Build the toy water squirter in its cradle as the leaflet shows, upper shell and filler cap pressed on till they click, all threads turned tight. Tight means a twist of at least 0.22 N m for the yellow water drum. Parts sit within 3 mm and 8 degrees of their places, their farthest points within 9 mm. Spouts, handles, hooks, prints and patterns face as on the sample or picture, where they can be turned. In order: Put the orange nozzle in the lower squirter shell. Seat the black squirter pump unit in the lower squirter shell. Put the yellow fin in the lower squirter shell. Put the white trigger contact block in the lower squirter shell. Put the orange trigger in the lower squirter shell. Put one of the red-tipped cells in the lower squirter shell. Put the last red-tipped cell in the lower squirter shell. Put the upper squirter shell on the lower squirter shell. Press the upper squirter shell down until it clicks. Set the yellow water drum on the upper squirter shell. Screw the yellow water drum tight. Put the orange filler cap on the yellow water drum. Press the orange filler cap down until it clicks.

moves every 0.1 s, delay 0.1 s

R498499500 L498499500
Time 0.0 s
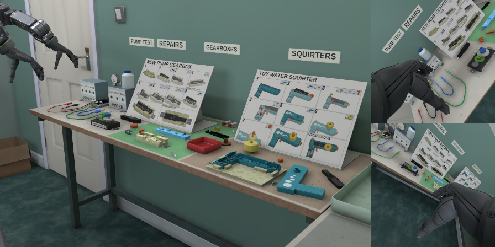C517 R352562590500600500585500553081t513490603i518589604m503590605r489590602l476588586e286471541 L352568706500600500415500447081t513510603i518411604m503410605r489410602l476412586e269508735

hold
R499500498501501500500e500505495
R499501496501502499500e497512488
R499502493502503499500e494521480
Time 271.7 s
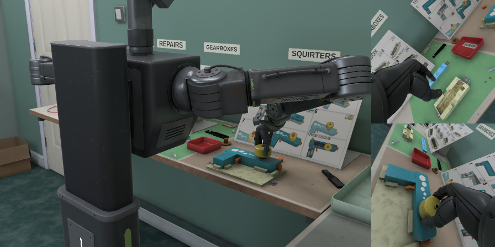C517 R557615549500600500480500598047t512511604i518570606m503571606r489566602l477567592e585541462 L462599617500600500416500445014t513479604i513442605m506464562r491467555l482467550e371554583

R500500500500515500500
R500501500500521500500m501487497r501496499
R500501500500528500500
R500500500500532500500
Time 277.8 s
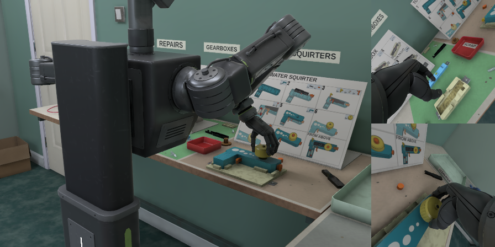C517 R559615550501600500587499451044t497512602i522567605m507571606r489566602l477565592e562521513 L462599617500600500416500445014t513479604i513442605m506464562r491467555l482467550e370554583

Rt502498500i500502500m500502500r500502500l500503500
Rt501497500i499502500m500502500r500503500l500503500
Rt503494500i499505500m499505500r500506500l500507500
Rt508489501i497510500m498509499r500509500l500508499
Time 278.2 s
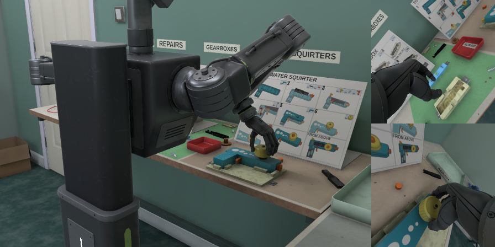C517 R558615550501600500585499448050t498510602i523570605m507574606r489568602l477568592e562521513 L462599617500600500416500445014t513479604i513442605m506464562r491467555l482467550e371554583

Rt511492502i496510500m498506500
Rt510496502i496503500m498502500
Rt507500501i498498500m498497500
Ri499496500m499496500
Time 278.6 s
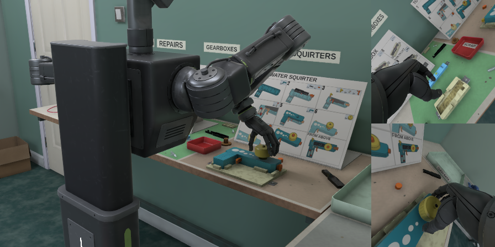C517 R558615550501600500585499447068t508500604i519580605m505581606r489576602l477575591e562521513 L462599617500600500416500445014t513479604i513442605m506464562r491467555l482467550e371554583

Rt502501500
hold
Rt501501500
R500494498
R500488498t501500500e497490497
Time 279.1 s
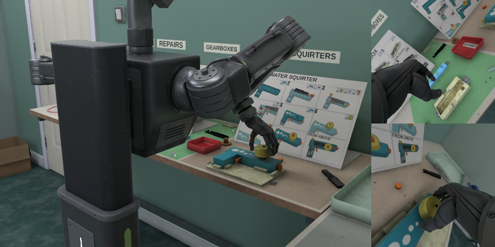C517 R558615550501600500585499447063t512502604i518576605m504577606r489576602l477576591e562521513 L462599617500600500416500445014t513479604i513442605m506464562r491467555l482467550e371554583

R500480499e495483495
R500475499e493479494
R500476499e494481494
R500481499e494485495
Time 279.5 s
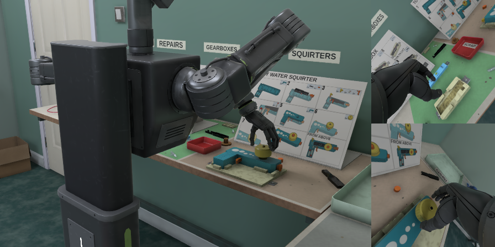C517 R558608550501600500585500447062t513502604i518576605m504577606r489576602l477576591e560515510 L462599617500600500416500445014t513479604i513442605m506464562r491467555l482467550e371554583

R500488499e494489498
Re493491500
R500497498
hold
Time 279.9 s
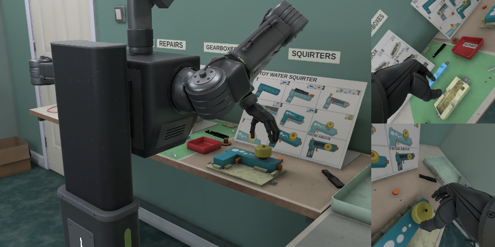C517 R558604550500600500585500447062t513502604i518576605m504577606r489576602l477576591e559511510 L462599617500600500416500445014t513479604i513442605m506464562r491467555l482467550e371554583

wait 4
R500499499
hold
hold
Ri499501500m500499499
Rt500497500i498504500m500487496r500495500l500499501
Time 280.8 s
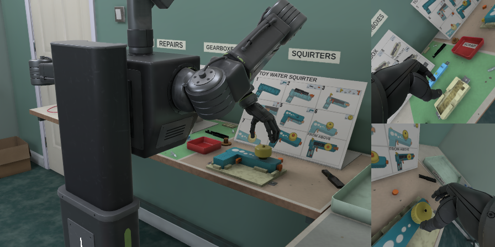C517 R558604550501600500585499447062t513502604i518576605m504577606r489576602l477576591e558511510 L462599617500600500416500445014t513479604i513442605m506464562r491467555l482467550e371554583

Rt500492500i497508500m500470485r501474492l501488502
Rt500489500i496510499m501465469r502459472l505463492
Rt500490499i497508498m502473462r502465458l506457470
Rr502482465l503472459
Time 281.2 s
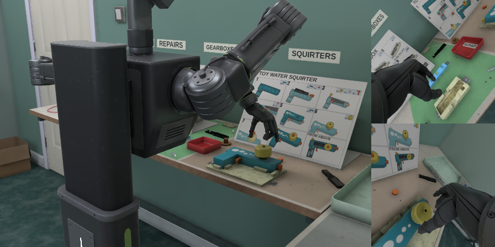C517 R558604550501600500585499447060t512493604i514586605m504543583r490542586l480550590e558511510 L462599617500600500416500445014t513479604i513442605m506464562r491467555l482467550e371554583

Rr501496482l501491468
Rm500499496l500501487
Rr500500496l500501496
R499496499t500505501i499494500l500501497e496496501
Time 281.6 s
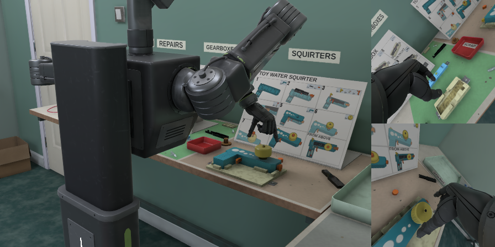C517 R558604550501600500585499447059t513489603i513585605m505536563r492533559l482532553e558511510 L462599617500600500416500445014t513479604i513442605m506464562r491467555l482467550e371554583

R497490500t500511501i499489500r500501497e490488501
R488487501500498500500t500513501i500490500l500500499e484484503
R477489503500494500500t500513500e482487507
R464494505500489501500t500512500i500494499e478491512
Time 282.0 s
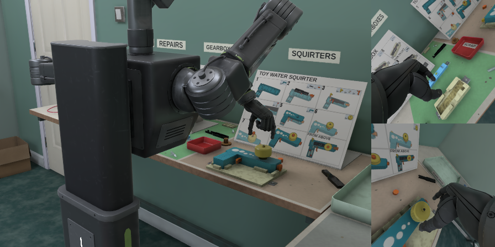C517 R556601550501600500586499449042t513501605i513574606m505536563r492534556l482533550e555508510 L462599617500600500416500445014t513479604i513442605m506464562r491467555l482467550e371554583

R453499508500486501500t500513500i500489500e471492518
R453508507500486501500t500512500i500489500e476503521
R461519506500489500500t500510500i500488500e491519522
R475528503t500508500i500488500e506533520
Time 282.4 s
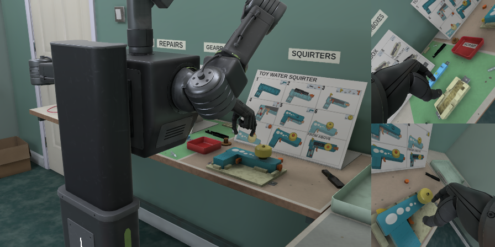C517 R540602553500600500593500463022t513515605i513564606m505536563r492534555l482533550e546505515 L462599617500600500416500445014t513479604i513442605m506464562r491467555l482467550e371554583

R489532501t500509500i500494500e513538516
R496530499500499501500t500503500i500494500e512534512
R499523499t500504500e509526508
R499515498t500502499i500495499e506517505
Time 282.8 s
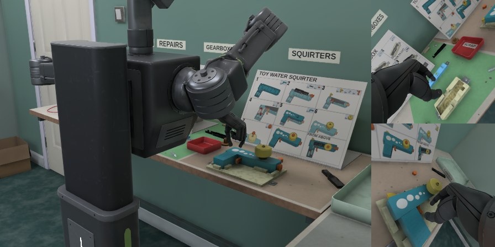C517 R536613554500600499594500466010t513523605i513554606m505536563r492534555l482533550e550518522 L463599617500600500416500445014t513479604i513442605m506464562r491467555l482467550e371554583

R500508498t502517495i503483494m500500498r500500498l500500499
R500504499t500501500i500499500m500501500r500499500l501500500
Rt501510497i502491497m500500499r500500499l501500499
Rt499494502i498509502m500500501r500500501l500500501
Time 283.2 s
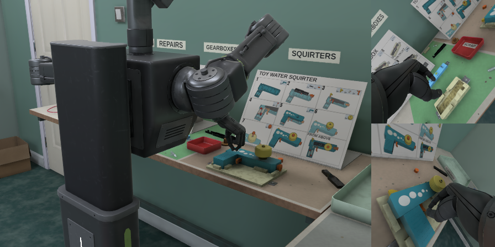C517 R536616554500600499594500466000t513531603i514546604m505537562r492533555l482533550e551521523 L462599617500600500416500445014t513479604i513442605m506464562r491467555l482467550e371554583

hold
Ri498508502
hold
hold
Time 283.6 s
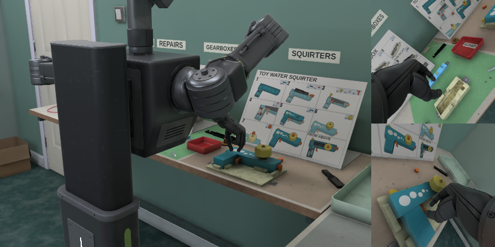C517 R536616554500600499594500466006t513526604i513552605m505537563r492534555l482533550e550521523 L462599617500600500416500445014t513479604i513442605m506464562r491467555l482467550e371554583

hold
R504507496
R507515495
R507520495
R505519496e507518502
R503516496
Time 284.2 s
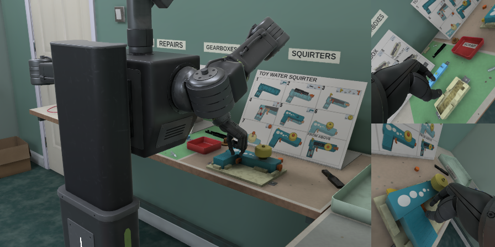C517 R537619553500600500594500466006t512526604i513552605m505537563r492534555l482533550e551523523 L462599617500600500416500445014t513479604i513442605m506464562r491467555l482467550e371554583

R504518496
hold
R506517496t499500502
R503501501500500500500t499498502i500502500
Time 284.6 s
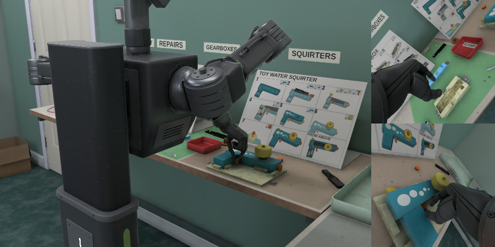C517 R537620553499600501594501467006t514526603i513552605m505537563r492534555l482533550e554525522 L461598616500600500416500445014t513479604i513442605m506464562r491467555l482467550e371554583

Rt498498502
Ri500502500
R500503499499500499500t500499501
hold
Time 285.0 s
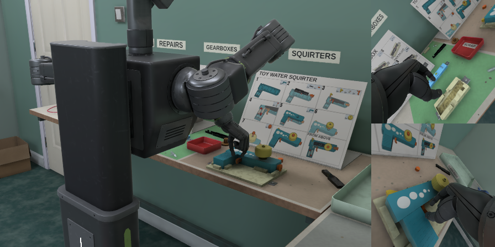C517 R538619553498600502594503467009t511524605i513554605m505537563r492534555l482533550e554524521 L463599617500600500416500445014t513479604i513442605m506464562r491467555l482467550e371554583

R499502498
hold
R501501499t501498500 L501500499
R500500499
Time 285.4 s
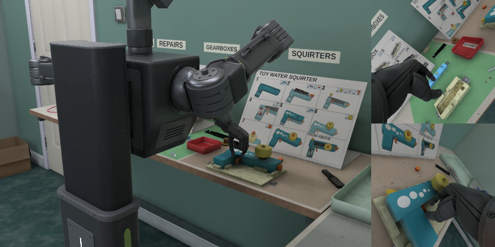C517 R538619553498600502594502467008t512525605i513554605m505537563r492534555l482533550e554524522 L462599617500600500416500445014t513479604i513442605m506464562r491467555l482467550e371554583

R500499499
R500496499
R499491498500499500500e496490499
R499488497501496500500t500500499e493483498
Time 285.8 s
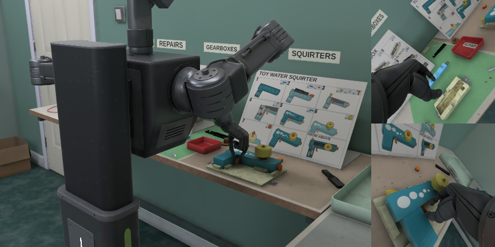C517 R538619553498600501594502467009t513524605i513554605m505537563r492534555l482533550e554524522 L462599617500600500416500445014t513479604i513442605m506464562r491467555l482467550e371554583

R498491496502491500500e491480498
R498495496503485501500e494484496
R497499496504482501500e501490494
R497500496505480501500e508496492
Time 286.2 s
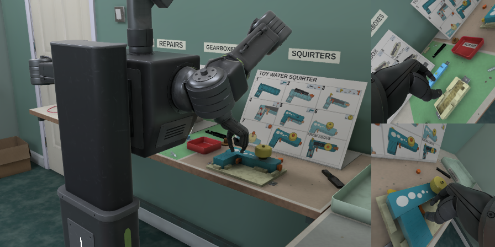C517 R537616553498600504598503479009t513524604i513554605m505537563r492534555l482533550e552517520 L462599617500600500416500445014t513479604i513442605m506464562r491467555l482467550e371554583

R497500495505479501500
R497500494505479501500
R497500494505479501500e515503488
R497500495505479501500e521509485
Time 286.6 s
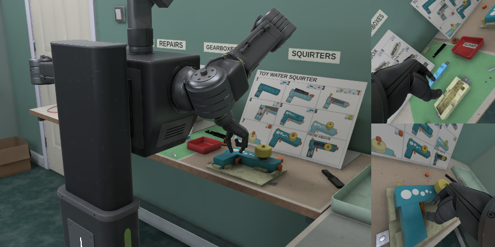C517 R536616552496600508600504501009t513524604i513554605m505537563r492534555l482533550e554516518 L462599617500600500416500445014t513479604i513442605m506464562r491467555l482467550e371554583

R497501495505479501500e524514484
R497501495505480501500e524515483
R497501495505480501500e523513482
R497500495505479501500
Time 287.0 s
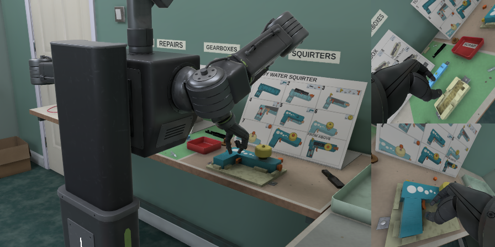C517 R535616550492599512596505527009t513524604i513554605m505537563r492534555l482533550e562520512 L462599617500600500416500445014t513479604i513442605m506464562r491467555l482467550e371554583

R497500495505479501500
R497500495505479501500e518509479
R497500495505479501500e521514475
R497500495505480501500e523519472
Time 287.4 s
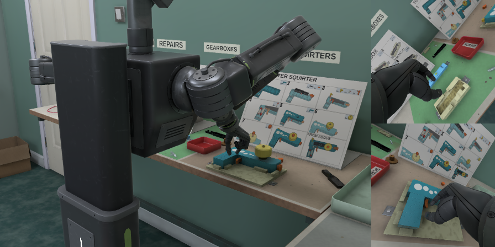C517 R534616549487598515586503551009t513524604i513554605m505537563r492534555l482533550e568522506 L462599617500600500416500445014t513479604i513442605m506464562r491467555l482467550e371554583

R497501495505481501500e523519471
R498500496504483501500e518519473
R498500497503487501500e515515477
R499500497502492500500
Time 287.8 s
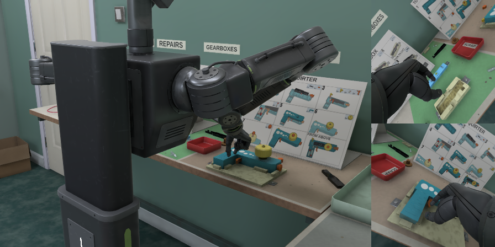C517 R533617548483597517572501570009t513524604i513554605m505537563r492534555l482533550e576529496 L462599617500600500416500445014t513479604i513442605m506464562r491467555l482467550e371554583

R499500498502495500500e508510488
hold
hold
hold
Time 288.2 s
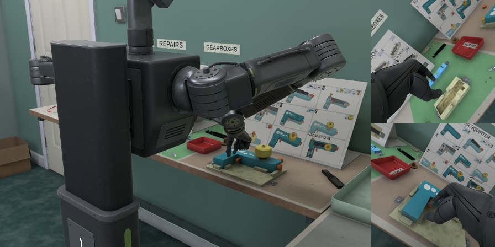C517 R532617548481597517566499575009t513524604i513554605m505537563r492534555l482533550e579532491 L462599617500600500416500445014t513479604i513442605m506464562r491467555l482467550e371554583

hold
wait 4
R500505499e503510498
R500511499e504519498
R500515499500500501500e505522497
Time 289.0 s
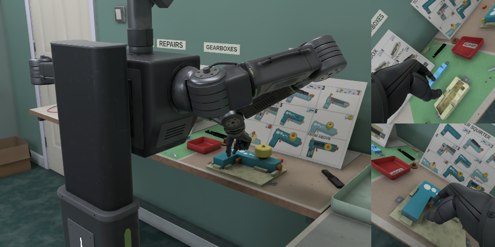C517 R532618548481597517566499575009t513524604i513554605m505537563r492534555l482533550e580535491 L462599617500600500416500445014t513479604i513442605m506464562r491467555l482467550e371554583

R500516499e504522498
R500514500e504520497
R501512500e503517497
R502507501e501514497
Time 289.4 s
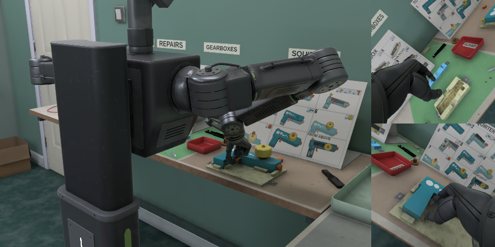C517 R532623548480597517566500576009t513524604i513554605m505537563r492534555l482533550e581541490 L462599617500600500416500445014t513479604i513442605m506464562r491467555l482467550e371554583

R502503501e501511496
R502500500500500500500e502508494
R502500499e502504495
R502499498
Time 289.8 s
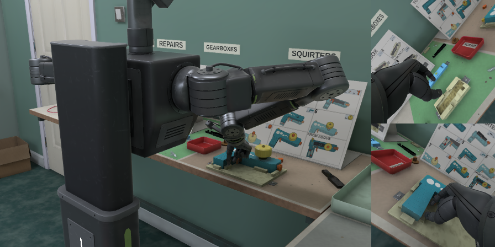C517 R533624549480597517566500575009t513524604i513554605m505537563r492534555l482533550e582545489 L462599617500600500416500445014t513479604i513442605m506464562r491467555l482467550e371554583

R502499498
hold
hold
hold
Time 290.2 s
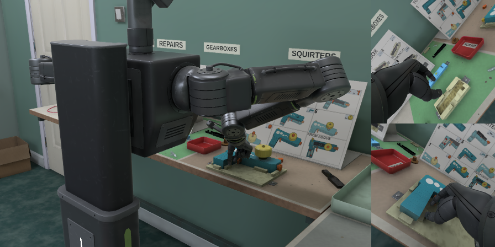C517 R533624548480597517566500575009t513524604i513554605m505537563r492534555l482533550e582545487 L462599617500600500416500445014t513479604i513442605m506464562r491467555l482467550e371554583

hold
R498498498
R496495498
R495487497
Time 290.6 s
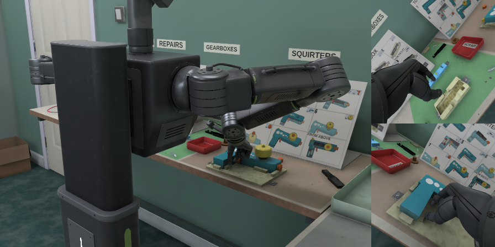C517 R533624548480597517566500575009t513524604i513554605m505537563r492534555l482533550e582545487 L462599617500600500416500445014t513479604i513442605m506464562r491467555l482467550e371554583

R496479496
R498478496
R499481496e499485496
R499487498
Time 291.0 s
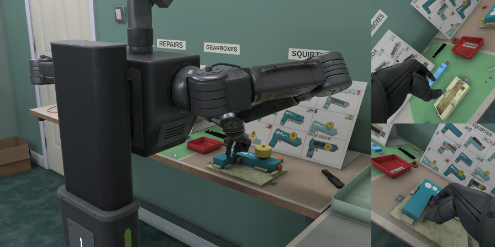C517 R532618547480597517566500575009t513524604i513554605m505537563r492534555l482533550e582542486 L462599617500600500416500445014t513479604i513442605m506464562r491467555l482467550e371554583

R499492498
R500496499
R500498499
hold
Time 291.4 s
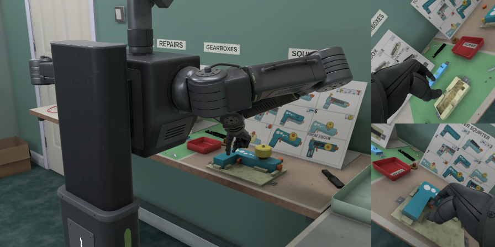C517 R532615547480597517566500575009t513524604i513554605m505537563r492534555l482533550e582539486 L462599617500600500416500445014t513479604i513442605m506464562r491467555l482467550e371554583

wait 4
R500491499t500494500i500507500
R500481499t500493500i500508500
R502468501e498474490
R507460506499500499500e495466489
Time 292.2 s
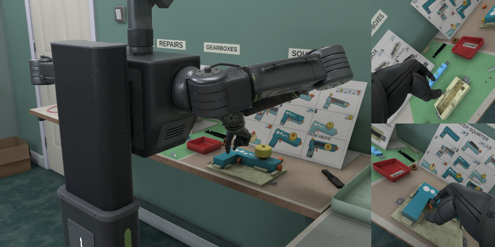C517 R532612547480597517566500575016t513520604i513559605m505537563r492534555l482533550e582537485 L462599617500600500416500445014t513479604i513442605m506464562r491467555l482467550e371554583

R519466519495501494500e490462501
R531477531490501488500e485466516
R543489538487501485500e484474524
R551495538488500485500e487483521
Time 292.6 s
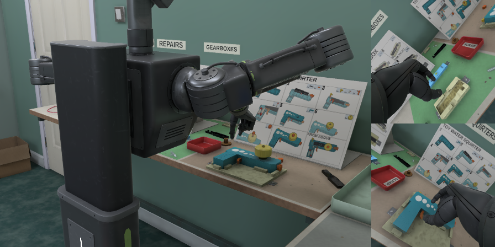C517 R538601553486598512566500575020t512517604i513562605m505536563r492534555l482533550e579525485 L462599617500600500416500445014t513479604i513442605m506464562r491467555l482467550e371554583

R559498529492500490500e497495504
R565499520e508512488
R568502511499501498500e513519480
R566507506e513521481
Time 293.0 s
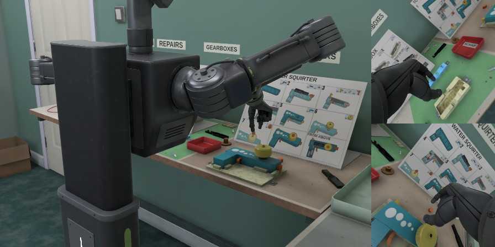C517 R557600565499600500566501575020t512517604i513562605m505536563r492534555l482533550e577522488 L462599617500600500416500445014t513479604i513442605m506464562r491467555l482467550e371554583

R550518503e512527487
R532530501e510531494
R516537500
R507538499
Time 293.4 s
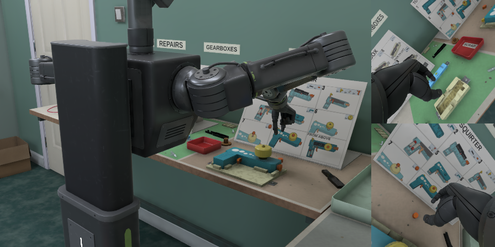C517 R576605567499600500567501575020t512517604i513562605m505536563r492534555l482533550e581530483 L462599617500600500416500445014t513479604i513442605m506464562r491467555l482467550e371554583

R501531498
R500523498
R499514498
R500508499
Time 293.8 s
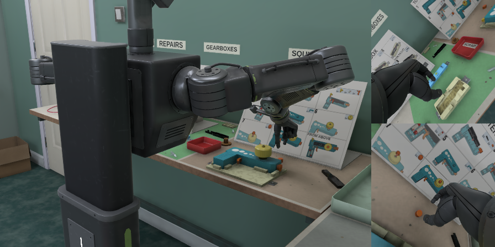C517 R578617567500600500567500574020t512517604i513562605m505536563r492534555l482533550e582538484 L462599617500600500416500445014t513479604i513442605m506464562r491467555l482467550e371554583

R500503499
hold
hold
hold
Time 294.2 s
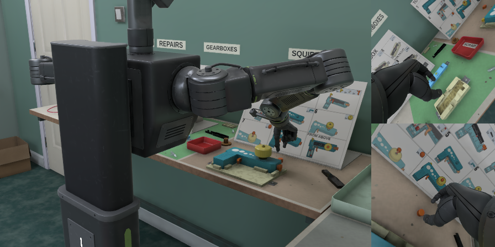C517 R578619567500600500567500574020t512517604i513562605m505536563r492534555l482533550e582540485 L462599617500600500416500445014t513479604i513442605m506464562r491467555l482467550e371554583

hold
hold
R500500499
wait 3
R499506498
R499514498
R499521498e499512507
R500523499e499513507
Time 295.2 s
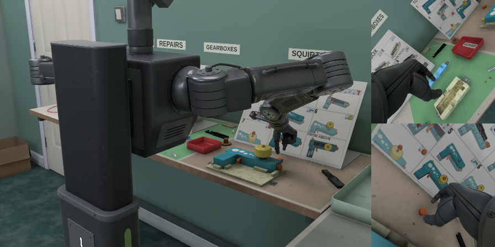C517 R578623567500600500567500574020t512517604i513562605m505536563r492534555l482533550e582542486 L462599617500600500416500445014t513479604i513442605m506464562r491467555l482467550e371554583

R500520499e499512506
R500515499e499510505
R499509499e499506504
R500504499501500500500
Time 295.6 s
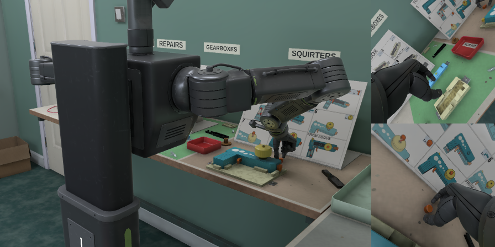C517 R578629567500600500567500574020t512517604i513562605m505536563r492534555l482533550e582545487 L462599617500600500416500445014t513479604i513442605m506464562r491467555l482467550e371554583

R500501499
hold
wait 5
Rt500505500i499495500
Rt500511500i500490500
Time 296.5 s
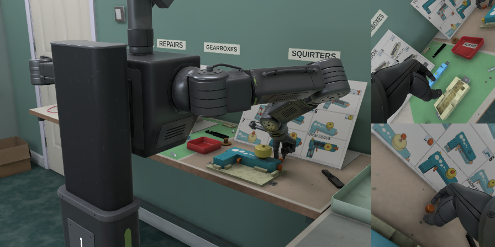C517 R578630567500600500567500574020t512517604i513562605m505536563r492534555l482533550e582546487 L462599617500600500416500445014t513479604i513442605m506464562r491467555l482467550e371554583

Rt500511500i500489500
Rt500501500i500497500
Rt501504499i501494498m500500499r500500499l501500499
Rt501509498i502491497m500500497r500500497l501500498
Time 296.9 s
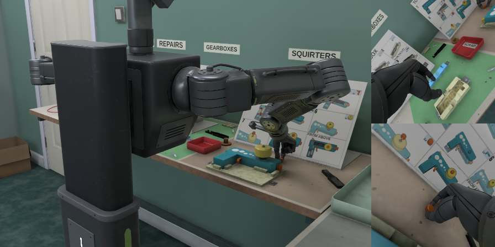C517 R578630567500600500567500574008t512524604i513554605m505536562r492534555l482533550e582546487 L462599617500600500416500445014t513479604i513442605m506464562r491467555l482467550e371554583

Rt501512497i502489497
Rm500500497l501500498
Ri501489497m500500497r500500498l501500498
Rr500500498
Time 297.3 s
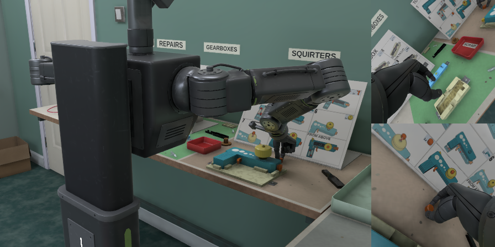C517 R578630567500600500567500574006t513526604i514552605m505537559r492534553l483533548e582546487 L462599617500600500416500445014t513479604i513442605m506464562r491467555l482467550e371554583

Rm500500497r500500498l500500498
hold
R500496499t501511497m500500497r500500498l500500498
R500488499
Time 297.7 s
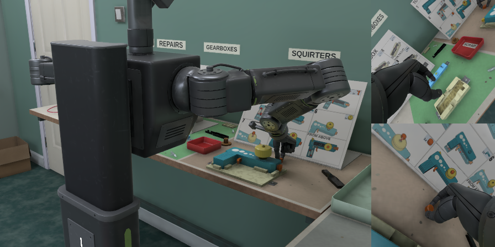C517 R578629567500600500567500574006t513526604i513552605m505537556r492534551l483533546e582546487 L462599617500600500416500445014t513479604i513442605m506464562r491467555l482467550e371554583

R500476499
R500464499m500501498r500501498l500501499
R499455499e500472490
R499450498e498468491
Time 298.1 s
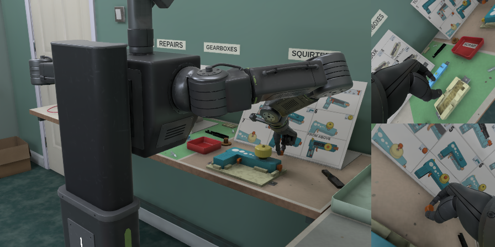C517 R578621567500600501567499574006t512526604i513552605m505537554r492534549l482533544e582542485 L462599617500600500416500445014t513479604i513442605m506464562r491467555l482467550e371554583

R496450495
R488453488r499501499l500501499
R476463478
R464478466e500486480
